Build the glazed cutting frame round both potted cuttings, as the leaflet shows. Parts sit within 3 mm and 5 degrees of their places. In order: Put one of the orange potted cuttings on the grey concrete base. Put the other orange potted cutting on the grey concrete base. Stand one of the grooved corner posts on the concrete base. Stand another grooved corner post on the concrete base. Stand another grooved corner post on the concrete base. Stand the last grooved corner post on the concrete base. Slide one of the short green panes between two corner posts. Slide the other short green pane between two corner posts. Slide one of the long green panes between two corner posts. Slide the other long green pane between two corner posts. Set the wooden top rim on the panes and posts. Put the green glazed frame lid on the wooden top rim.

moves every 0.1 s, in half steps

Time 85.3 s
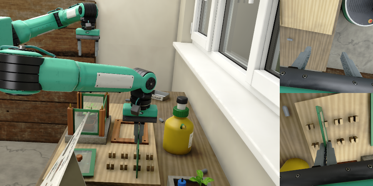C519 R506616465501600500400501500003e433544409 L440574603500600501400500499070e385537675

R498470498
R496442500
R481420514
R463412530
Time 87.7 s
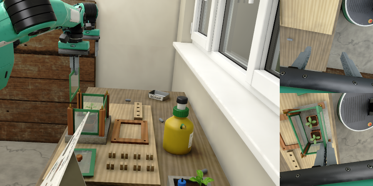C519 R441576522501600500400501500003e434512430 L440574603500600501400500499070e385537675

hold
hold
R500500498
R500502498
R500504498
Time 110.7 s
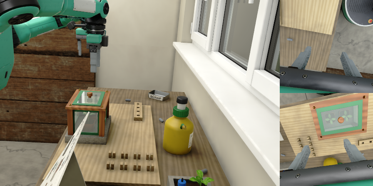C519 R463565507501600499500501600080e426504422 L440574603500600501400500499070e385537675

done
